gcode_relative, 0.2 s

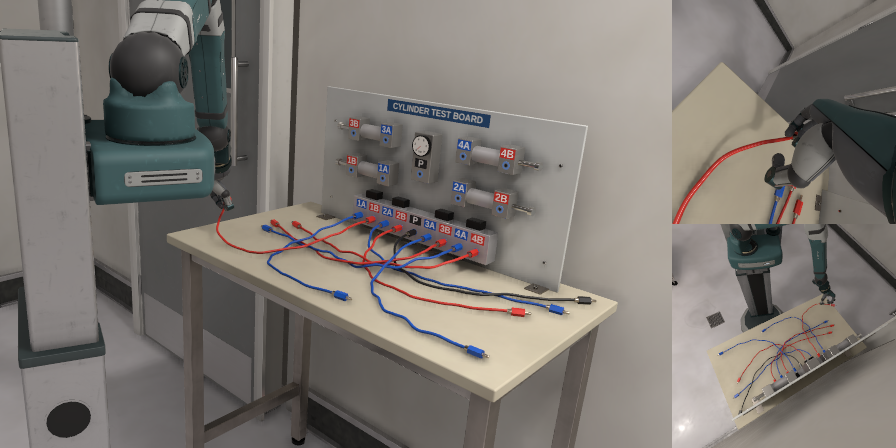R 325 492 912, 36 -12 -93, -5 99 -15, 20, tips 17 23 106, 17 71 108, 6 43 75. Base. Camera -115 -1030 1396, 42 85 -31, 90 -43 5

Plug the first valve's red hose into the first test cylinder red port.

G91 G1 X-1.2 Y-1.8 Z-1.1 A3.6 B3.5 C-6.6 S19.6
